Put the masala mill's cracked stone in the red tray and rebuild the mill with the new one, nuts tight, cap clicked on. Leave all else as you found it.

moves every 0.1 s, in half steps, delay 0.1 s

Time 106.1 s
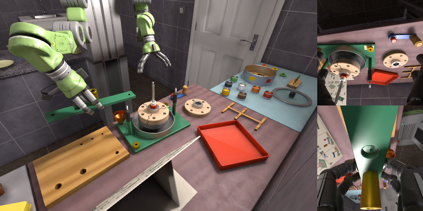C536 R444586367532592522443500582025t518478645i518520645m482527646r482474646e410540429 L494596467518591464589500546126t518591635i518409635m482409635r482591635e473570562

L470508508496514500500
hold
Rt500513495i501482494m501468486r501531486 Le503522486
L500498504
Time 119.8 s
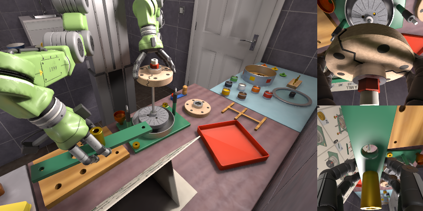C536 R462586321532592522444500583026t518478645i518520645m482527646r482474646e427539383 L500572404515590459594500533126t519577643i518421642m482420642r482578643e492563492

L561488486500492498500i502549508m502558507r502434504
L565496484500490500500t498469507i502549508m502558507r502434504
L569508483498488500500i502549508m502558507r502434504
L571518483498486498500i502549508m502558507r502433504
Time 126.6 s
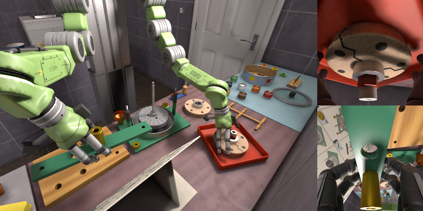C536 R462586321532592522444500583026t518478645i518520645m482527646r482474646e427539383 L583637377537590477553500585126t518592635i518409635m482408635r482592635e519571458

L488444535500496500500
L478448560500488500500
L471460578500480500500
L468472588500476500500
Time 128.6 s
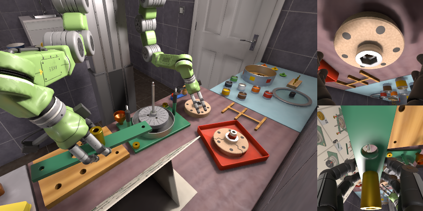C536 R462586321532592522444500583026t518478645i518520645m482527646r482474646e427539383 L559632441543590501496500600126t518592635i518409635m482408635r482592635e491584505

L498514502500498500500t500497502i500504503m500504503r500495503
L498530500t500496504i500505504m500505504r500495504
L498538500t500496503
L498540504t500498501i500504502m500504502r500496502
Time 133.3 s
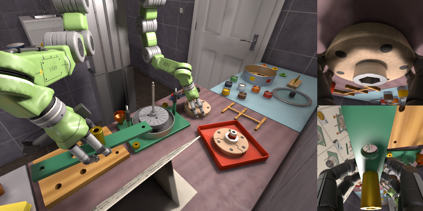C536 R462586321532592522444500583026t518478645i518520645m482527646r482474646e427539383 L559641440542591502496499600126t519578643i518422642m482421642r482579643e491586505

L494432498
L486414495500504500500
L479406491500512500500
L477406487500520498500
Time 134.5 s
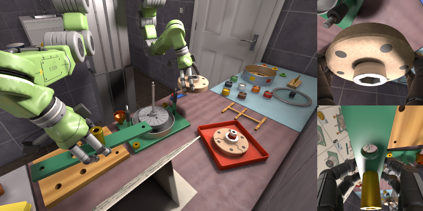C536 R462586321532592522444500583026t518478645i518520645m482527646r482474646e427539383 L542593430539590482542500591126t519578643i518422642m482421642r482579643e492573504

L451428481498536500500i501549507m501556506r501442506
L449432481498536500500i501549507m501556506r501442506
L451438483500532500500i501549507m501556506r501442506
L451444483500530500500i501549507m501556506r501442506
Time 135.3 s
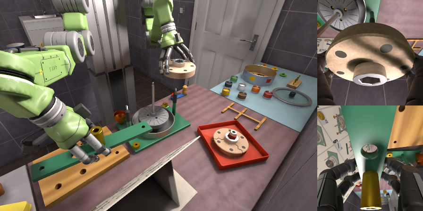C536 R462586321532592522444500583026t518478645i518520645m482527646r482474646e427539383 L522571420528591468577499564126t519578643i518422642m482421642r482579643e493563500

L447484480500520500500i502549507m502556506r502442506
L449492481500518500500i502549507m502556506r502442506
L451498479498516502500i502549507m502556506r502442506
L451504479498514502500i502549507m502556506r502442506
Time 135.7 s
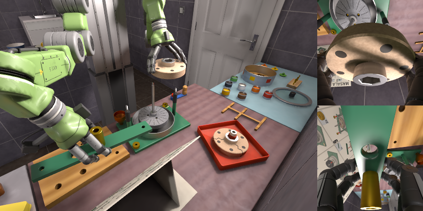C536 R462586321532592522444500583026t518478645i518520645m482527646r482474646e427539383 L509570413522591464587499549126t519578643i518422642m482421642r482579643e493562496

Rt500511497i500482494m500468486 L453512479498512500500i502549507m502556506r502441506
L455516481498510500500i502549507m502556506r502441506
L461514487i502549507m502556506r502441506
L471510492i502549507m502556506r502441506
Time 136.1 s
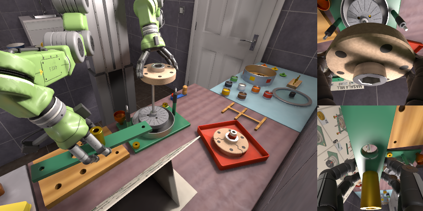C536 R462586321532592522444500583026t518478646i518520645m482527646r482474646e427539383 L499574407519590462591499542126t519578643i518422642m482421642r482579643e492565492

Ri500484494m500470487r500530486 L484504499t498470507i502549507m502557506r502441506
Li502549507m502557506r502441506
Li502549507m502557506r502441506
Rt500510497i500485495m500471488r500529487 Li502549507m502557506r502441506
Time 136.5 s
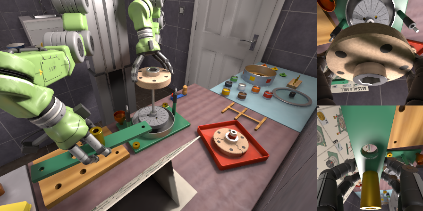C536 R462586321532592522444500583026t518478646i518520645m482527646r482474646e427539383 L496576406518590462591499542126t519578643i518422642m482421642r482579643e491566492

L500494506i502549507m502557506r502441506
L498502506498502500500i502549507m502557506r502441506
L498508506i502548507m502557506r502441506
L499512508i502548507m502557506r502441506
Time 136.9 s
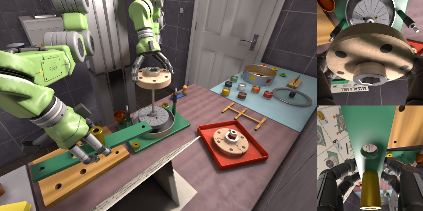C536 R462586321532592522444500583026t518477646i518520645m482527646r482474646e427539383 L496576406518590461591500541126t519578643i518422642m482421642r482579643e491566492

L501512508i502548507m502557506r502441506
Ri500486495r500528487 L499512508i502548507m502557506r502441506
L499514508i502548507m502557506r502441506
L498524506i502548507m502557506r502441506e501512510
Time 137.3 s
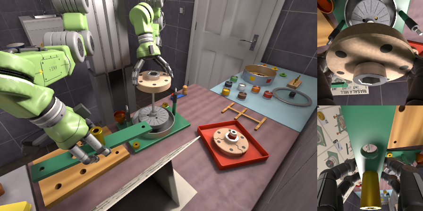C536 R462586321532592522444500583027t518477646i518520645m482527646r482474646e427539383 L496581406518590461591500541126t519578643i518422642m482421642r482579643e491569493

Ri500485495r500530487 L500534506i502548507m502557506r502441506e501516516
L499546508i502548507m502557506r502441506
Ri500484494m500470487r500530486 L499554508i502548507m502557506r502441506
L498558506i502548507m502557506r502440506
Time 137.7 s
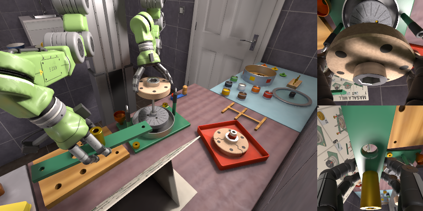C536 R462586321532592522444500583027t518477646i518520645m482527646r482474646e427540383 L496591406518590461591500541126t519578643i518422642m482421642r482579643e492575497

L501560508i502548507m502557506r502440506
L501558508i502548507m502557506r502440506
L498558506i502548507m502557506r502440506
L498560506i502548507m502557506r502440506
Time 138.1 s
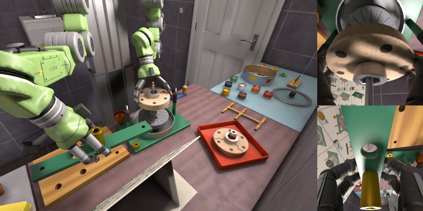C536 R462586321532592522444500583026t518477646i518520645m482527646r482474646e427540383 L496604406518590461591500541126t519578643i518422642m482421642r482579643e492579501

L499558508i502548507m502558506r502440506
L501550508i502548507m502558506r502440506
L500540506i502548507m502558506r502440506
L500528506i502548507m502558506r502440506
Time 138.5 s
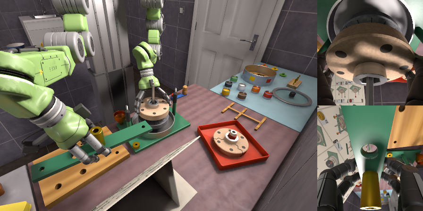C536 R462586321532592522444500583026t518477646i518520645m482527646r482474646e427540383 L496619406518590461591500541126t519578643i518422642m482421642r482579643e493584505

L498516506i502548507m502558506r502440506
L498504506i502548507m502558506r502440506
Lt498471507i502548507m502558506r502440506
Li502548507m502558506r502440506
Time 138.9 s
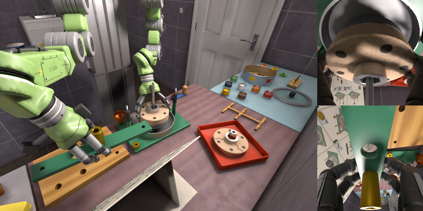C536 R462586321532592522444500583026t518477646i518520645m482527646r482474646e427540383 L496623406518590461591500541126t518578643i518422642m482421642r482579643e493584506

Li502548507m502558506r502440506
L500500506t498478506i502536508m502544508r502455508
Lt499493502i501512504m501514505r501485505
L500498506t500501500i500500501m500499500r500501500
Lt500501499i500499500m500499499r500501499
Lt500501499i500499501m500499499r500501499
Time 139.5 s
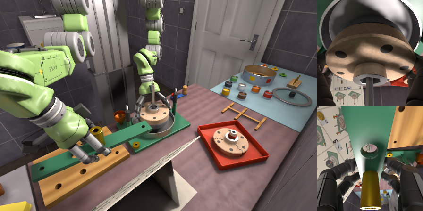C536 R462586321532592522444500583026t518477646i518520645m482527646r482474646e427540383 L496623406518590461591500541126t518581641i518419641m482418641r482582641e493584506

Lt500501499i500500501m500499499r500501499
L500494506t500505497i500497500m500494496r500505497
L500482506t500512493i500489493m500485491r500514491
L500468504t500510494i500487490m500487492
L498464504t500505497i500492493m500493495r500507495
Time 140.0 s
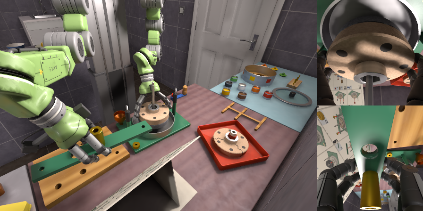C536 R462586321532592522444500583026t518477646i518520645m482527646r482474646e427540383 L496622406518590461591500541126t518586638i518414640m482413638r482587638e493584506

L500468504i500498498m500500499r500500499
L500482504i500502501m500503502r500497502
L500492504m500502501
Lr500499501
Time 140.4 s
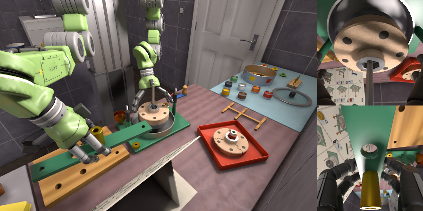C536 R462586321532592522444500583026t518477646i518520645m482527646r482474646e427540383 L496616406518590461591500541126t518592635i518407634m482407634r482593634e493583504

hold
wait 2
L500474506t500495504i500505505m500505504r500494505
L502446506t500489508i500511508m500510508r500488508
L505420508498494498500t500489508i500512509m500511508r500487509
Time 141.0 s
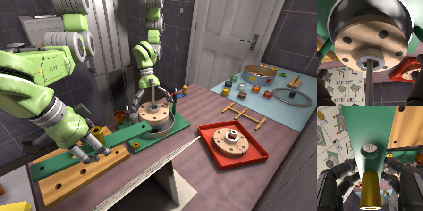C536 R462586321532592522444500583026t518477646i518520645m482527646r482474646e427540383 L496614406518590461591500541126t518590636i518409635m482409636r482591636e493582504

L507404508498488498500t500489507i500514508m500512508r500486508
Re500496494 L514410503498486498500t500490505i500513506m500514506r500487505e496464466
L528426496498486498500t500491503i500514503m500513504r500487503
L547450485498484498500t500493502i500511502m500512502r500489501
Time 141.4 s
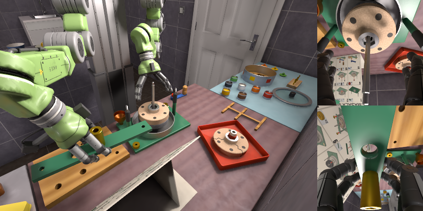C536 R462586321532592522444500583026t518477646i518520645m482527646r482474646e427540383 L498594406522589461588500548126t518575646i518426646m482426646r482573646e492575497

L563472476496482498500t500495500i500511500m500511500r500488500
L580488467496478496500t500496500i500511500m500511500r500489500
L590504462496474496500t500494500i500511500m500510500r500489500
L594514460494472496500t500490500i500511500m500511500r500489500
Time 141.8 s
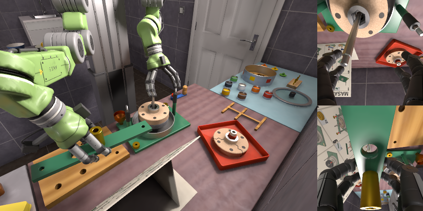C536 R462586321532592522444500583026t518477646i518520645m482527646r482474646e427540383 L511589400528588462581500559113t518568647i518439647m482439647r482559647e493574490

L595522458494472494500t500490500i500511500m500511500r500489500
L595526458493470492500t500490500i500504500m500510500r500496500
L594530460494470494500t500491500i500504500m500504500r500496500
L594532464494470494500t500491500i500503500m500503500
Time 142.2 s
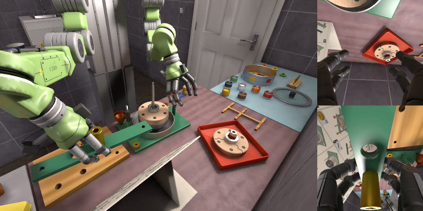C536 R462586321532592522444500583026t518477646i518520645m482527646r482474646e427540383 L532594390538586467567499575089t518556647i518451647m482452647r482548647e496575479

Rt500511496 L594534466495470492500t500499500i500501500r500499500
L594536468495472492500t500494500i500515499m500516499r500485499
L596536472496474494500t500500499i500502500m500501500r500499500
L597538476496476494500t500497500i500503500m500502500r500498500
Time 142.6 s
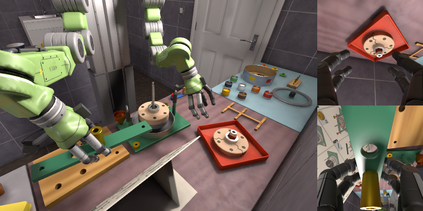C536 R462586321532592522444500583026t518478645i518520645m482527646r482474646e427540383 L555602381549584475547499588073t518548647i518459647m482460647r482540647e504574466

L595540480496478494500t500498500i500494500m500493500r500506500
Rt500512496i500483494m500469486r500531486 L595544484496482494500
L592544490496486496500i500497500
L576536495498492498500
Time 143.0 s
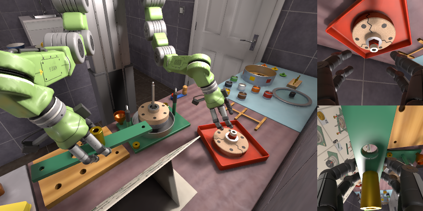C536 R462586321532592522444500583026t518478645i518520645m482527646r482474646e427540383 L577612376555582482532499595075t518546647i518455647m482456647r482544647e513571457

L554526500498496498500r500501500
L528514504
hold
hold
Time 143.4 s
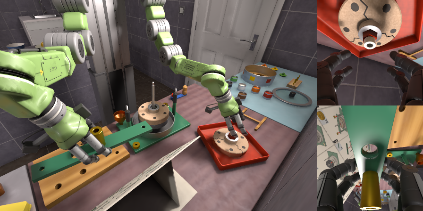C536 R462586321532592522444500583026t518478645i518520645m482527646r482474646e427540383 L587617375556581484529499596075t518545647i518455647m482455647r482545647e516570455

hold
hold
hold
hold
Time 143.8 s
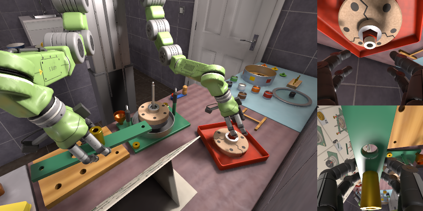C536 R461586321532592522444500583026t518478645i518520645m482527646r482474646e427540383 L586617375556581483529499596075t518545647i518455647m482455647r482545647e516570455

R500490504
Rt500511496i500484494m500470487r500530487
hold
hold
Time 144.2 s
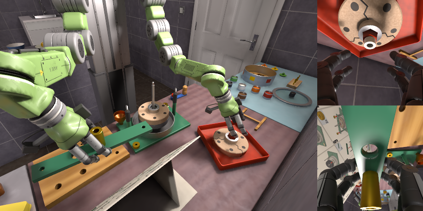C536 R462586321532592522444500583026t518478645i518520645m482527646r482474646e427540383 L586617375556581483529499596075t518545647i518455647m482455647r482545647e516570456

L500510504t500495500i500505500m500506500r500494500
Ri500483494m500469486r500531486 L500524502t500489500i500511500m500511500r500489500
R500488504 L500532502t500488500i500512500m500512500r500488500
L500532504t500497499i500505499m500505499r500495499
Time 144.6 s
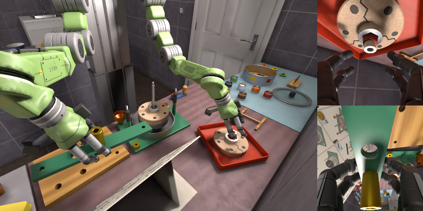C536 R462586321532592522444500583026t518478645i518520645m482527646r482474646e427540383 L587621375556581483529499596057t518536647i518463647m482464647r482536647e516570455

L498526506t500485496i500522495m500522495r500478495
L498516506498500500500t500497500i500503500m500502500r500498500
L498506504t500489499i500514498m500514498r500486498
Lt500505502i500493502m500492502r500508502
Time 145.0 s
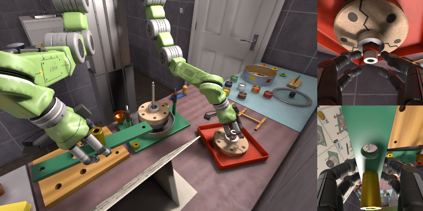C536 R462586321532592522444500583026t518478645i518520645m482527646r482474646e427540383 L586626375556581483529500596038t518528646i518474645m482474645r482526645e516571455

hold
hold
hold
L500498506t500495500i500505500m500505500r500496500
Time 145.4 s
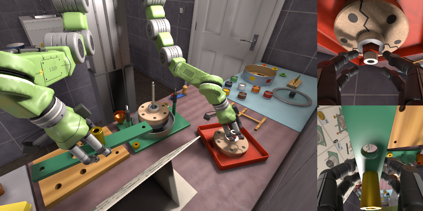C536 R462586321532592522444500583026t518478645i518520645m482527646r482474646e427540383 L586626375556581483529500596047t518532647i518469647m482469646r482531646e516571455

L500500506i500505500m500505500
Lt500495500i500505500
Lt500495500i500505500m500505500r500495500
Lt500495500i500505500r500495500
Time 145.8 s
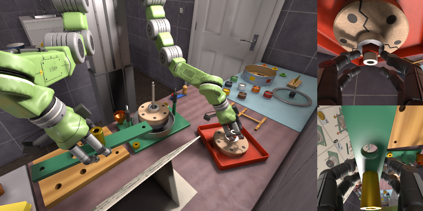C536 R462586321532592522444500583026t518478645i518520645m482527646r482474646e427540383 L586626375556581483529500596035t518526647i518474646m482474646r482527646e516571455

Lt500495500i500505500m500504500
Lt500495500i500505500m500504500r500496500
Lt500499500i500505500m500504500r500496500
Li500499500m500504500r500496500
